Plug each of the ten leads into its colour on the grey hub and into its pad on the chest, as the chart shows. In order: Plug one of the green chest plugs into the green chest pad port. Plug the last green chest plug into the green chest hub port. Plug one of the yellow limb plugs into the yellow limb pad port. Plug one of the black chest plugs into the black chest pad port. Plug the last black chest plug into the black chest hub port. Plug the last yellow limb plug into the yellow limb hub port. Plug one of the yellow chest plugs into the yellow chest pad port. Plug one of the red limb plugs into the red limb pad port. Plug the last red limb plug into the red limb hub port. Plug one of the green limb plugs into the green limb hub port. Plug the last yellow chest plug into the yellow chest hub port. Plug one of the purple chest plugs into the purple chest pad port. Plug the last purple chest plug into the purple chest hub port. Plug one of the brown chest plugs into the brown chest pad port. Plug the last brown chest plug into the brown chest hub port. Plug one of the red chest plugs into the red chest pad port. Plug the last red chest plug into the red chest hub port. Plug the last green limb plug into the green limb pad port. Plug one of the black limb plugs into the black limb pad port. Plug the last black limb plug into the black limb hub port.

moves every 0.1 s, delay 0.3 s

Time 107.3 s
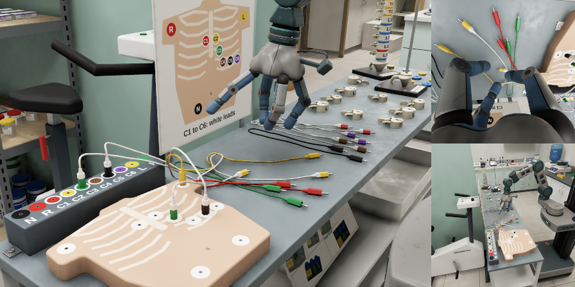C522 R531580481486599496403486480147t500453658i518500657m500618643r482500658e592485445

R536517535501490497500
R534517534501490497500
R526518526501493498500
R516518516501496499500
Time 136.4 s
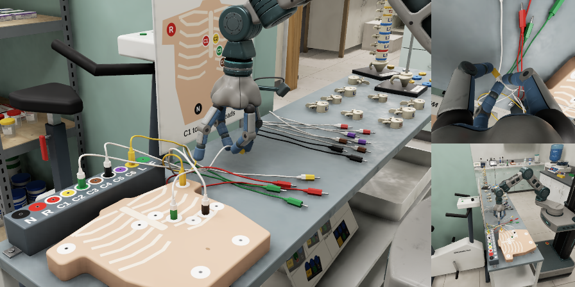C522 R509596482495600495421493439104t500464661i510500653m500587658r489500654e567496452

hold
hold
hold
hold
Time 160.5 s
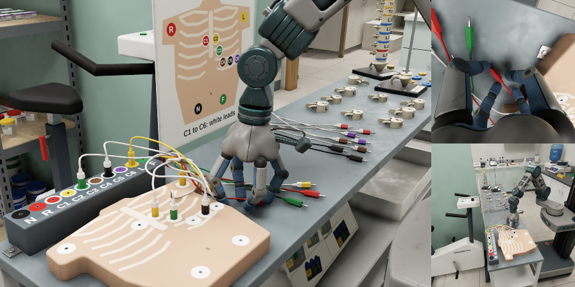C522 R515608447493600498406493466069t500452657i518500657m500541658r482500657e568491436

Rt500501501
Rt500500501
Rt500499501
Rt500498500
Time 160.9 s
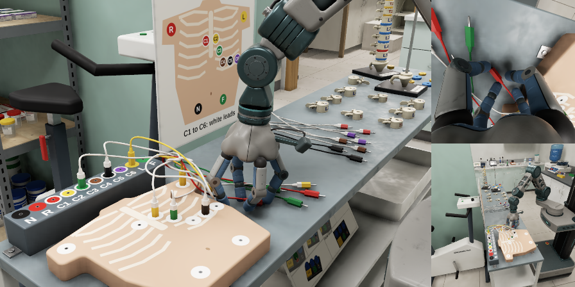C522 R515608447493600498406493466068t500454657i518500657m500541658r482500657e568491436

Rt500498499
Rt500498498
Rt500499498
Rt500498500i489500495r511500495
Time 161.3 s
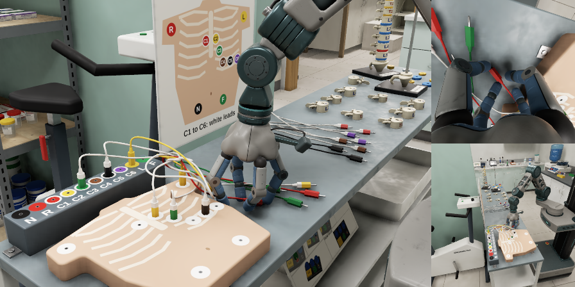C522 R515608447493600498406493466069t500453658i518500657m500541658r482500657e568491436

Rt500502501
Rt500503502i489500494r511500494
Rt500505503i489500494r511500494
Rt500505502i489500494r511500494
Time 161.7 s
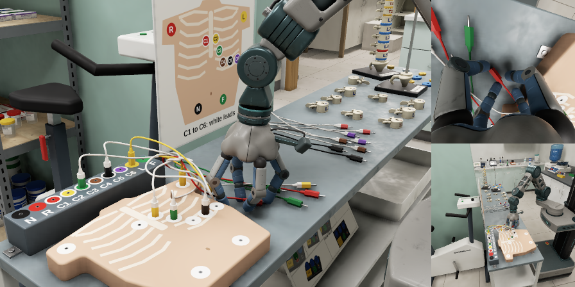C522 R515608447493600498406492466071t500451657i514500655m500541658r486500655e568491436

Rt500505501i490500494r510500494
Rt500504498
Rt500503496
Rt500498496
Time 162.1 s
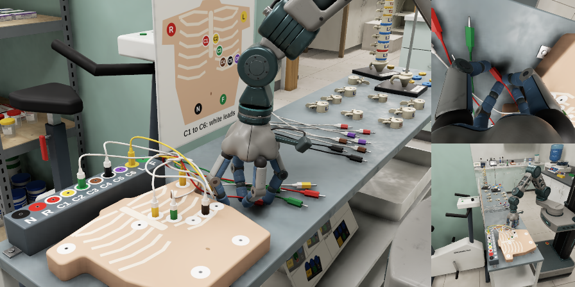C522 R515608447493600498406493466068t500453660i510500654m500541658r490500654e568491436

Rt500497496
hold
Rt500500502
hold
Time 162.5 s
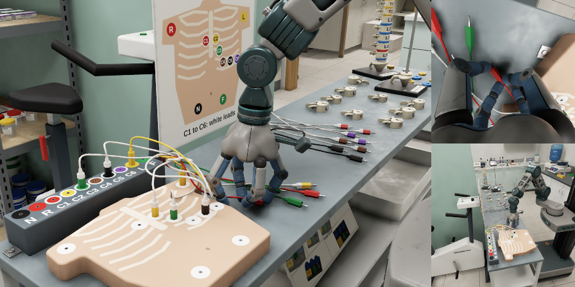C522 R515608447493600498406493466069t500453656i510500653m500541658r490500654e568491436

hold
R500488500t500501502
R500476500
R501470500
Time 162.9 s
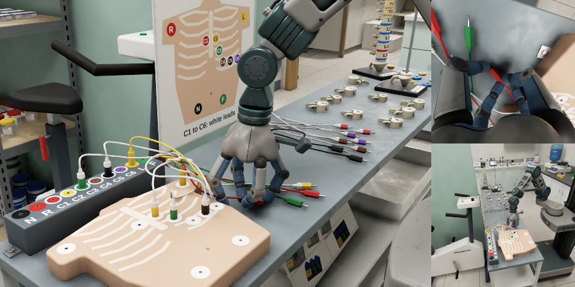C522 R515608447493600497406492466070t500452657i510500653m500541658r490500654e568491436

R501472500t500500499
R500483500
hold
hold
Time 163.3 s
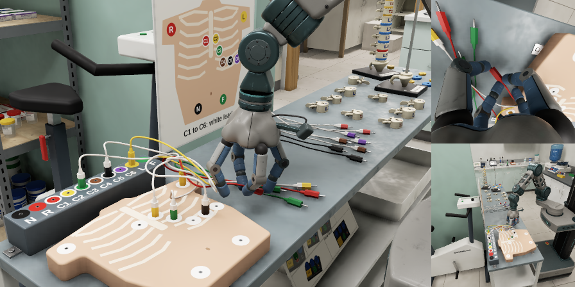C522 R515598447492600498406492466069t500453658i510500653m500541658r490500654e575487435

R500500500
hold
Rt500513501
Rt500510503
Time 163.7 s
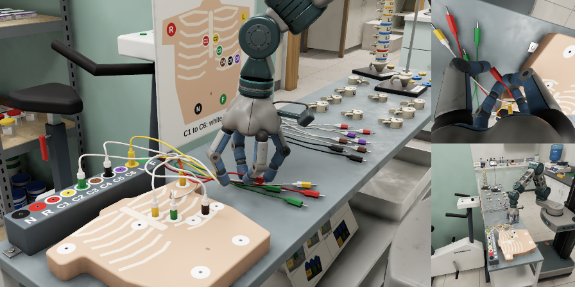C522 R515596447493600497406492466069t500453657i510500653m500541658r490500654e575486435

Rt500509503
Rt500509503
Rt500512501
Rt500514500
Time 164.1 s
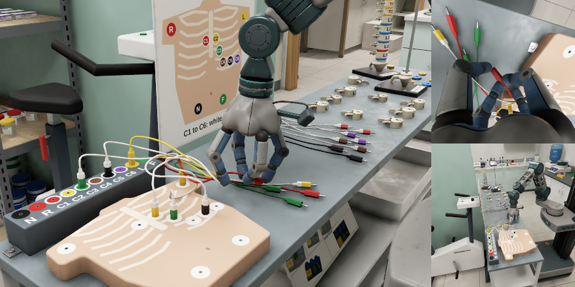C522 R515595447493600497406492466065t500457660i510500653m500541658r490500654e575486435

Rt500506500
hold
hold
hold
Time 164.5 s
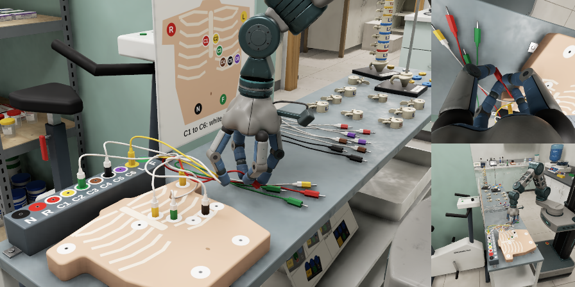C522 R515595447493600497406492466054t500468662i510500653m500541658r490500654e575486435

R500496500t500504500
R500493500t500507500
R500494500t500508499
Rt500507499
Rt500505500
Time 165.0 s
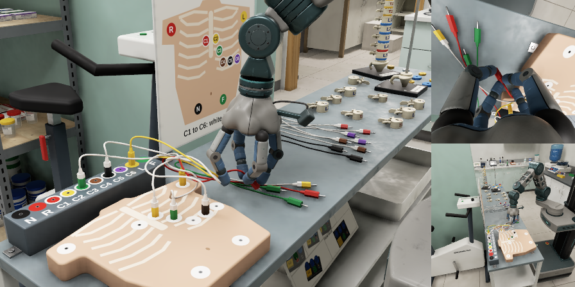C522 R515594447493600497406492466053t500469663i510500653m500541658r490500654e576486434

Rt500503500
Rt500497500
Rt500494498
Rt500493498
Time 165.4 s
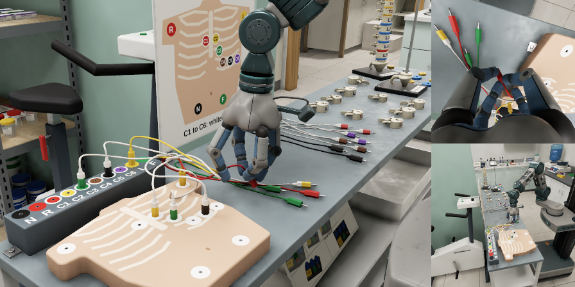C522 R515593447493600497406492466048t500474663i510500653m500541658r490500654e576485434

Rt500494498
Rt500497499
Rt500502501
hold
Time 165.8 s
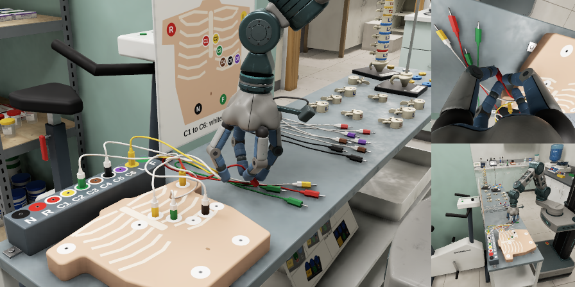C522 R515593447493600497406492466053t500468661i510500653m500541658r490500654e576485434

hold
hold
hold
R504487498
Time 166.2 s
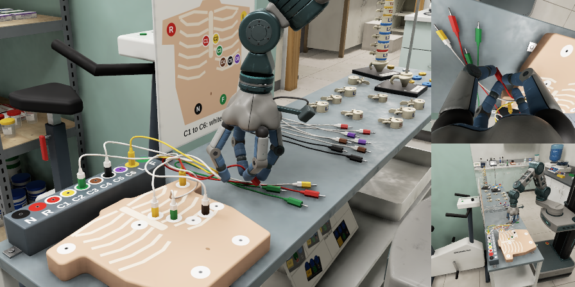C522 R515593447493600497406492466053t500468662i510500653m500541658r490500654e576485434

R508474495
R507464491499502501500
R499462488499505503500
R483465483498510506500
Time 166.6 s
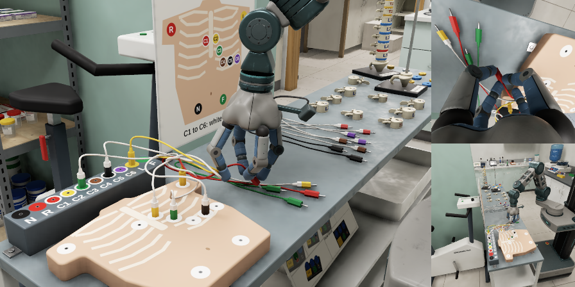C522 R516590446493600498406492466053t500469662i510500653m500541658r490500654e580483433

R468471478498514509500
R458479476498517511500
R455485475498517512500
R454491474499516512500
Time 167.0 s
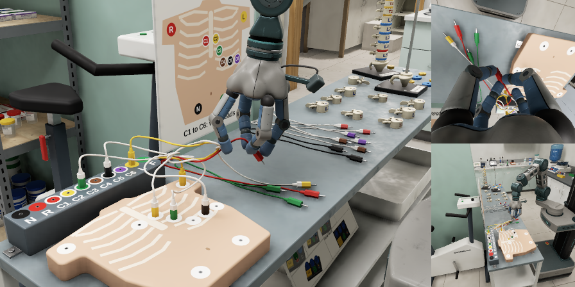C522 R513575440485599497404485476053t500469662i510500653m500541658r490500654e586480430

R453496473500516512500e480505490
R453498472501517513500e478507487
R454498473502517513500e474508484
R453498473503516512500
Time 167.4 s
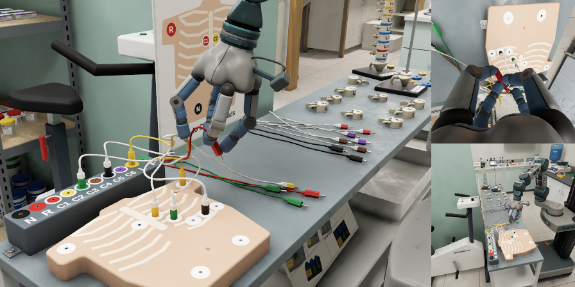C522 R493569429469595501405469500053t500469662i510500653m500541658r490500654e579481427

R452499473503516512500
R452499472504517512500
R453499472505517512500
R453503473507518512500
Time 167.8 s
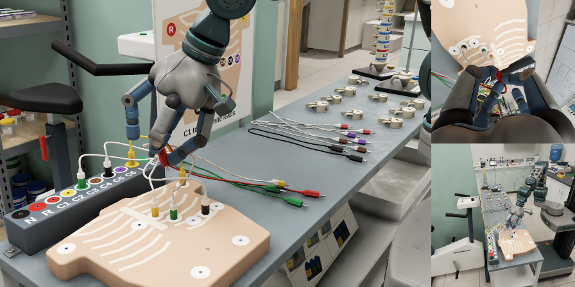C522 R473568418455588512414453522053t500469662i510500653m500541658r490500654e566484419

R455509475507518511500
R465517479506513508500
R476524486504508505500
R486529494502504503500
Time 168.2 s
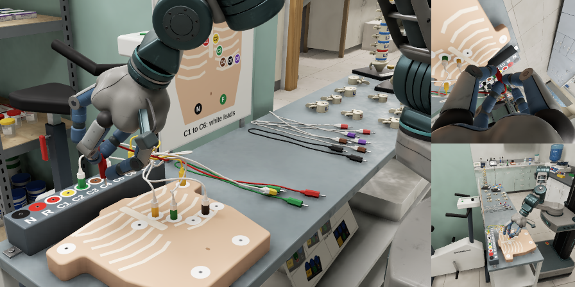C522 R456568408447580528429440537053t500469662i510500653m500541658r490500654e552490408

R492532497e487521491
R497531498
R500527500
R500517500
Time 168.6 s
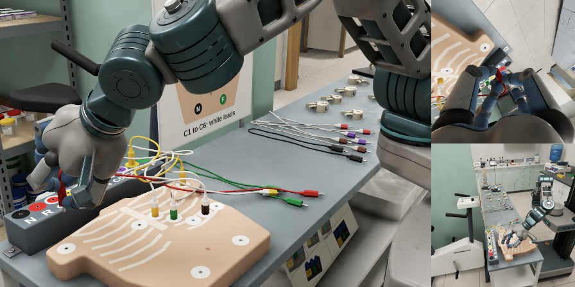C522 R444579401445574540440432543053t500469662i510500653m500541658r490500654e536502395

hold
R501500500
R501500500
hold
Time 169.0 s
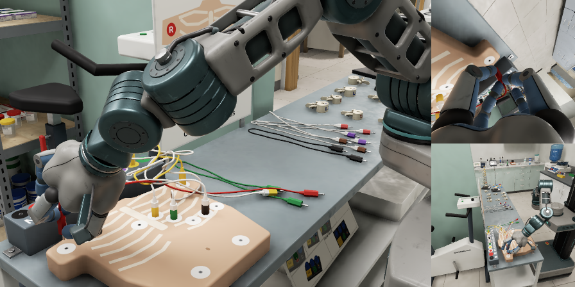C522 R443588401445573540440432542053t500469662i510500653m500541658r490500654e535505394

hold
R500504500
R501508500499500500500
R501509500
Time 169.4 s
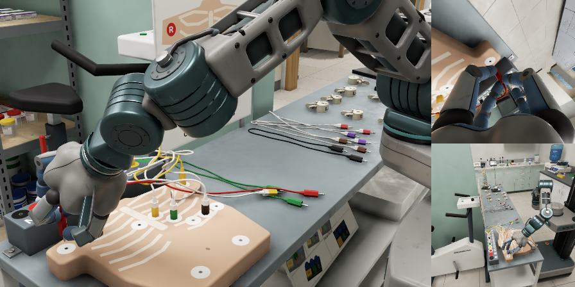C522 R443588401445573540440432542053t500469662i510500653m500541658r490500654e535505394

R501507500
R500507500
R500506500
hold
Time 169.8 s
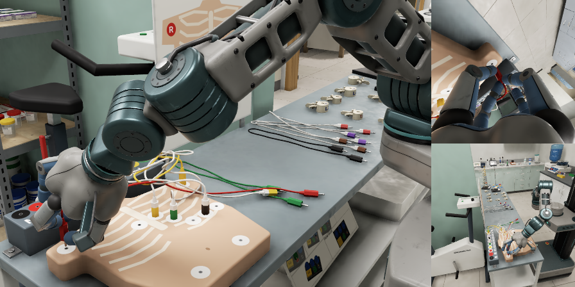C522 R444591401445574539440432543053t500469662i510500653m500541658r490500654e534507394

R500502500
hold
hold
R499502501496500495500
